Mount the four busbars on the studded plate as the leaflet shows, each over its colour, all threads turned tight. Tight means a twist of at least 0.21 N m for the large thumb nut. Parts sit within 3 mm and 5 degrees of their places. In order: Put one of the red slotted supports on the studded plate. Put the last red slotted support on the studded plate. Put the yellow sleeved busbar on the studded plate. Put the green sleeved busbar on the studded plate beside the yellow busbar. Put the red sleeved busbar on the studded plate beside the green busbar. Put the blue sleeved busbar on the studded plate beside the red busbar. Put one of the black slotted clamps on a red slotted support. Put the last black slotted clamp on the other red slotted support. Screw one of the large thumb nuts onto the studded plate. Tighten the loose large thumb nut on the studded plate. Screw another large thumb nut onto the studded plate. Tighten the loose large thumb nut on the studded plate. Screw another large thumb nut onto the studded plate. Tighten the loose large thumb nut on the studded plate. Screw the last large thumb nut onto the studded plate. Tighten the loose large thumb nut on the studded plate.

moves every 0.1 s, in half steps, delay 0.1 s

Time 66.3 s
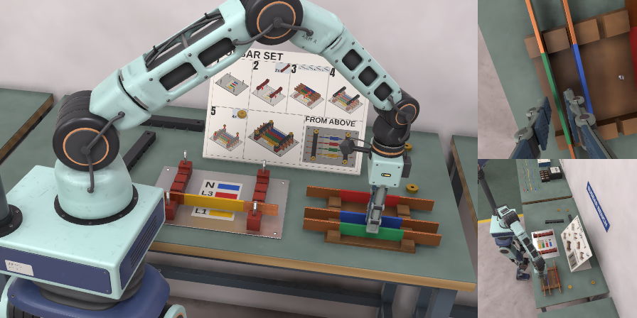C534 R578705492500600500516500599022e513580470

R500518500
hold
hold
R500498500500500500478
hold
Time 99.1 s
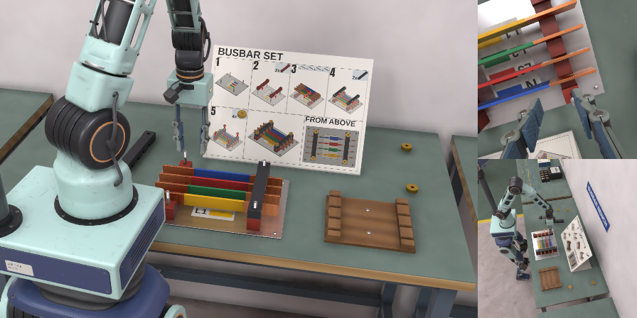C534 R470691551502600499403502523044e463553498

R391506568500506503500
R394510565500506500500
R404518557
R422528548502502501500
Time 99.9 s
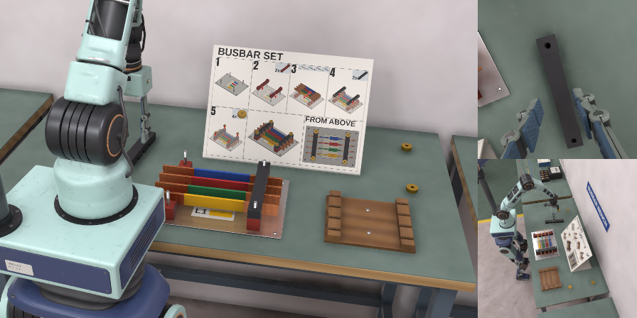C534 R436700572501600499404502529044e450564518

hold
hold
hold
hold
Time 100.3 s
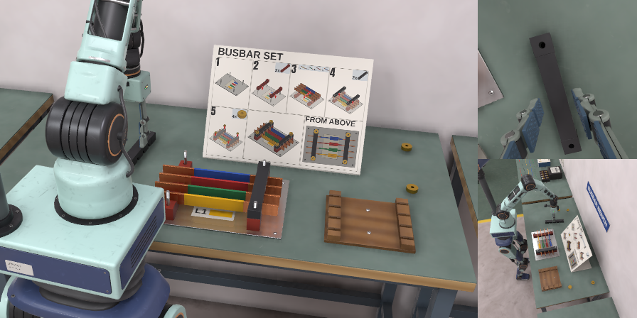C534 R436702572501600499404501529044e450564519

R502520501
R503536502
R502538501
R500528500
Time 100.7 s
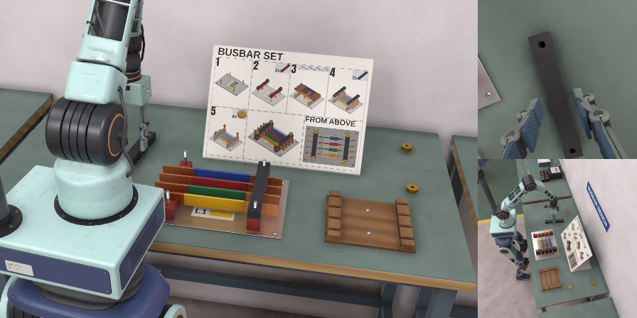C534 R437707573501600499404501529044e450568522

R500514500
R500504500
hold
R500500500500500500472
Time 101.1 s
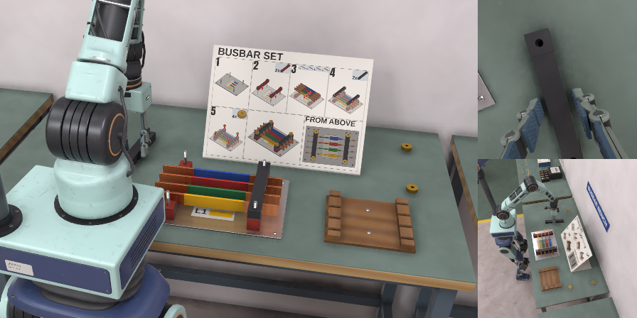C534 R437709573501600499404501529044e450569523

hold
hold
hold
hold
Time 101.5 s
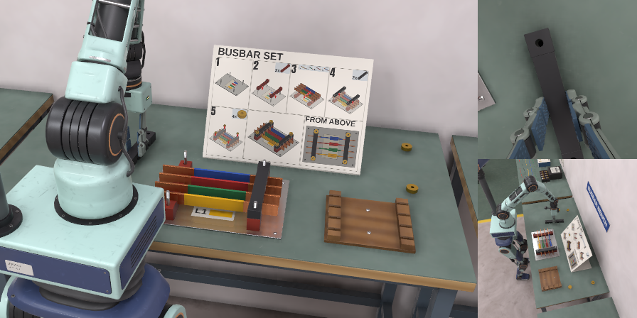C534 R437709573501600499404501529027e450569523

hold
hold
hold
R501472498
R503442495500498500500
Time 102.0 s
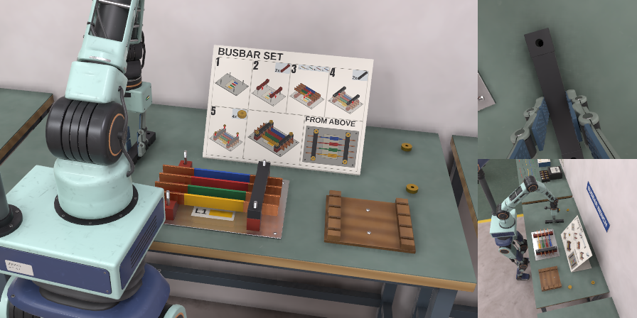C534 R437709572501600499404501529027e450568522

R515414481502496501500e521448439
R528404463500496500500
R546418437500494500500
R561440416499492502500
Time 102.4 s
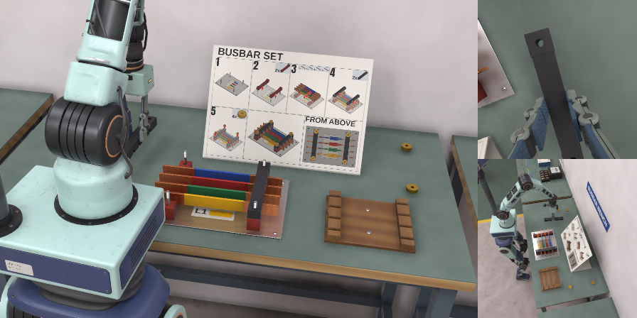C534 R441691567501600500403501526027e454555506

R569468404497492500500
R573486402498492499500
R569498404498494499500
R564500413498496499500
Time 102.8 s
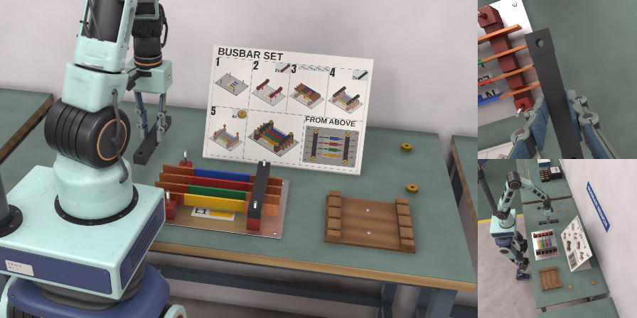C534 R456685546500600501402500520027e456547489

R555504429498496499500
R543508442498496499500
R526512462
R515516479
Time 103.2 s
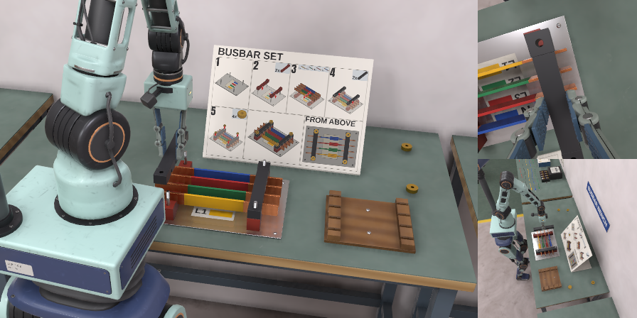C534 R467687531500600500402500517027e457545482

R507512493
R501506498
R500500500
hold
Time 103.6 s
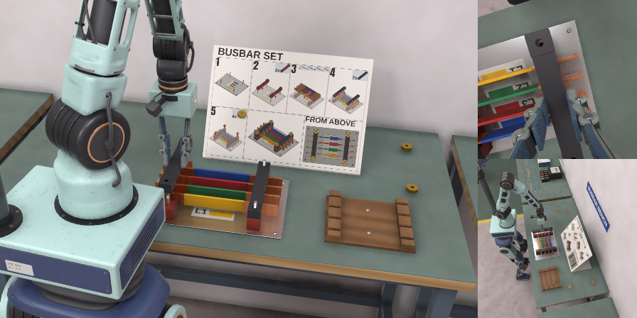C534 R468689530501600499402501517027e458546483

hold
R500502500
R500506500500498500500
R500508500501496498500
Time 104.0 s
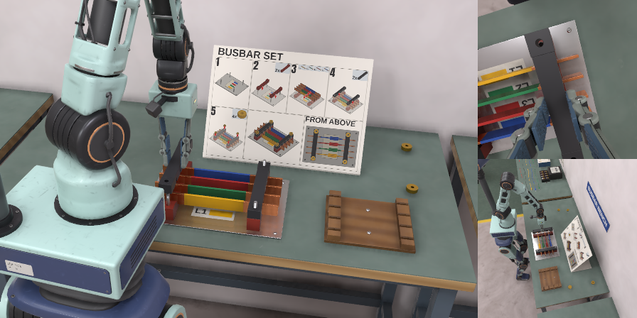C534 R468690530501600500401501517027e459546484

R500508500
R500508500500500500500
R503510500
R503508500
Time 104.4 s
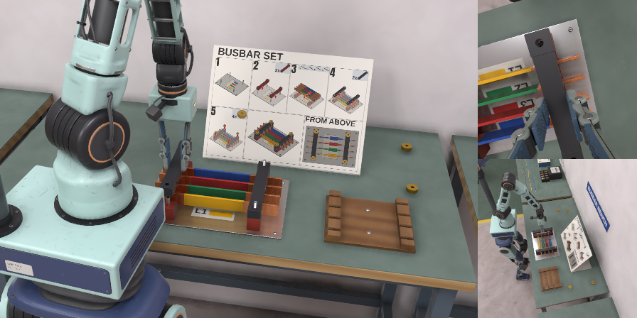C534 R468692530501600500401501516027e460547486

R500502500
hold
hold
hold
R498520499
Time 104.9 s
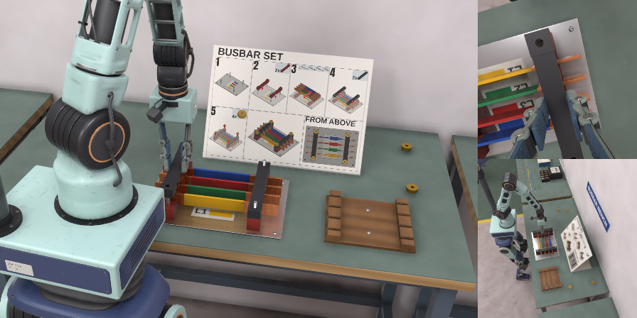C534 R468693530501600500401501516027e460547486

R498538499
R500540500
R500526500
R500512500
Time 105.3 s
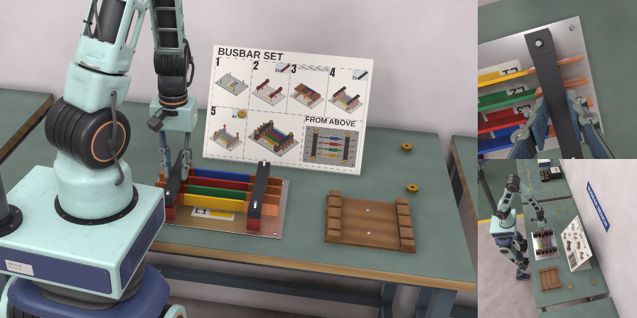C534 R468700530501600500401501516027e463551493

hold
hold
R500498500
hold
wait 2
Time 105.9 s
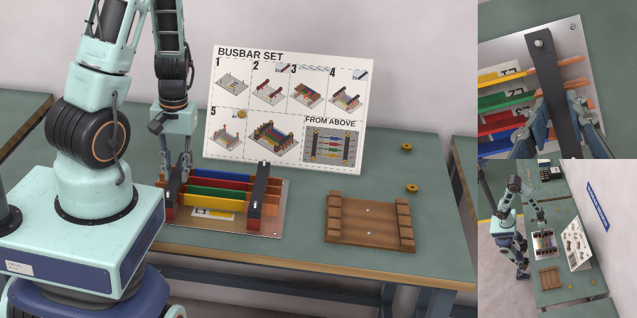C534 R468700530501600500401501516027e463551493

R500500500500500500513
hold
hold
hold
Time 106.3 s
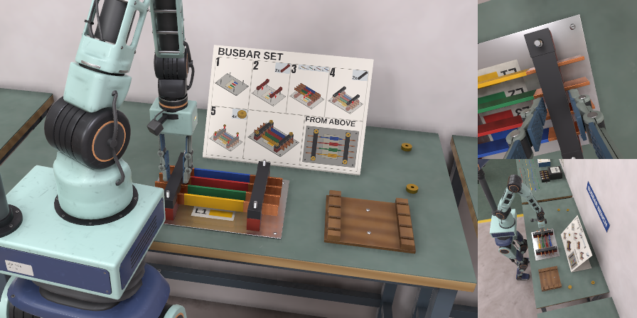C534 R468700530501600500401501516040e463551493

R500494500
R499478502
R489468512
R468474531500498500500
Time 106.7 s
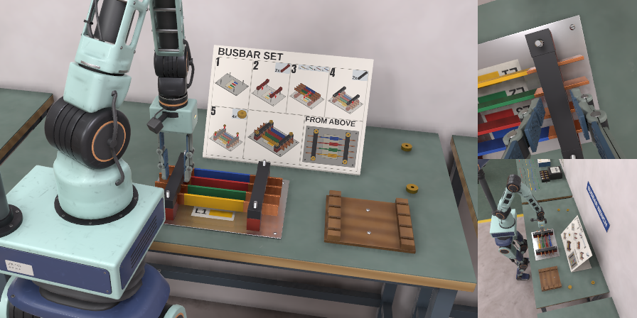C534 R468697530501600500401501516040e461549490

R447486555500496500504
R426494578500496500500
R412498590499494502500
R410502593499494502500
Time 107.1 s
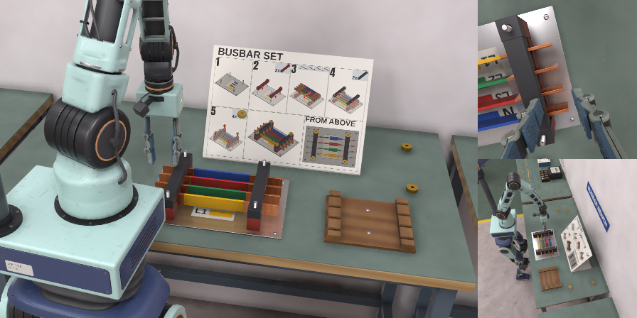C534 R455694544502600500401502513044e456551498

R409502595502494501500
R408500597502492501500
R408500597502492501500
R409500595502492501500
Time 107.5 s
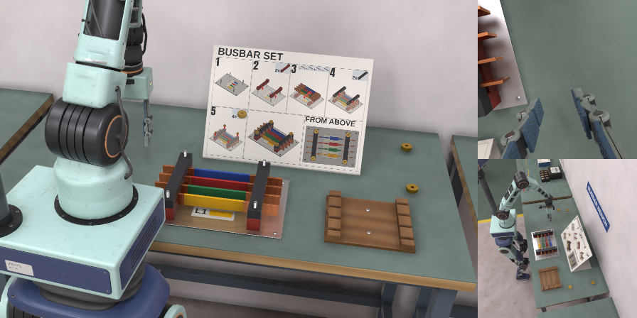C534 R435694564501600499400501508044e449559512

R409500595502492501500e470548560
R411500596502492501500
R413504593502492501500
R418508586502494501500
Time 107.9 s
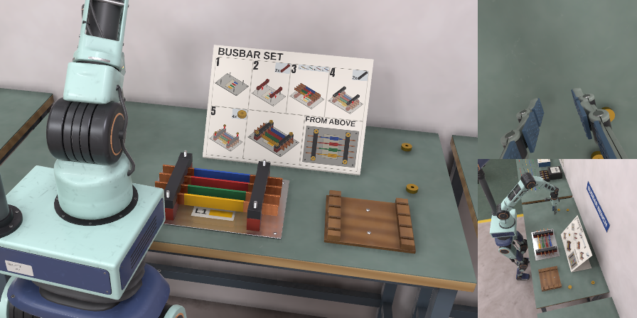C534 R416694585501600499400501502044e441570525

R432514572502496501500
R454528551
R474538530504498501500
R487536515
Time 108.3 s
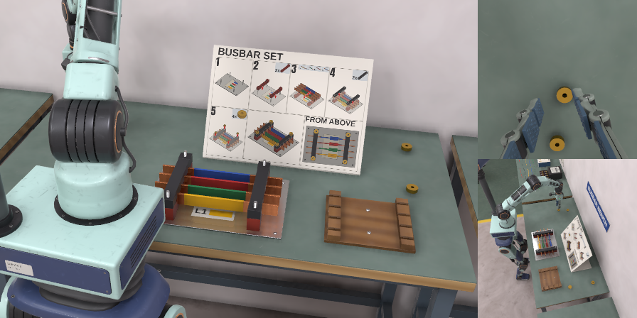C534 R403698599501600499400501499044e434582534

R495524507
R500510500
R501502498500500500500
hold
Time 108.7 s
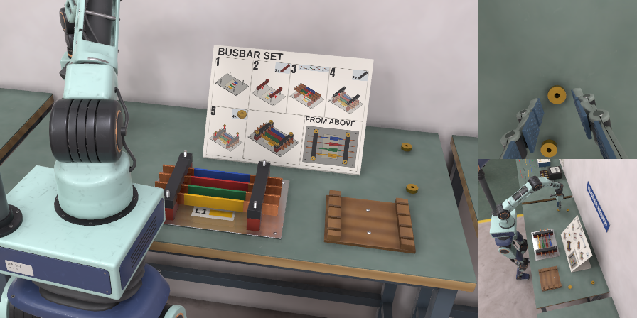C534 R402703600501600500400501499044e433584535

hold
R502522501
R503542502
R503546502
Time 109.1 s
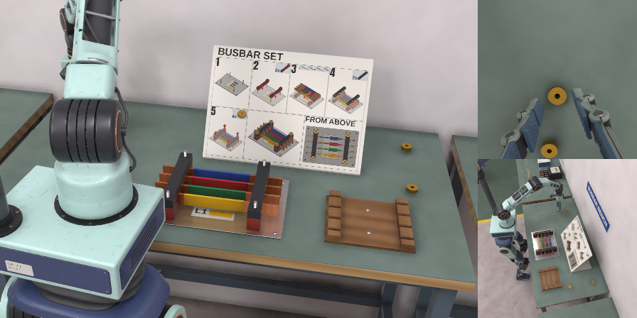C534 R402706600501600500400501499044e433586537

R500534503
R500518500
hold
hold
